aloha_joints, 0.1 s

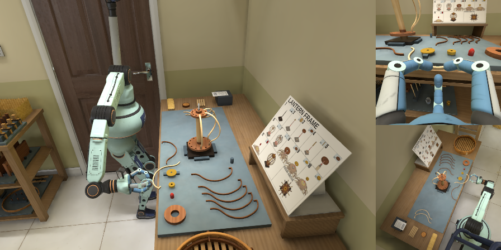R joints 94 96 46 86 100 -23, 159 -583 31, 100 10 0, 8 -86 -50, 25, tips 0 -20 133, 17 10 132, -18 10 132. Torso joints 307. Base. Camera 314 -1455 851, 4 85 -52, 100 -7 -5
[1.645, 1.683, 0.804, 1.496, 1.753, -0.399, 0.17, 0.000, -0.020, 0.133, 0.017, 0.010, 0.132, -0.018, 0.010, 0.132, 0.307, 0.000, 0.000, 0.000]

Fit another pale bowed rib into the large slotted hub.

[1.622, 1.677, 0.824, 1.514, 1.735, -0.411, 0.17, 0.000, -0.020, 0.133, 0.017, 0.009, 0.132, -0.018, 0.010, 0.132, 0.307, 0.000, 0.000, 0.000]
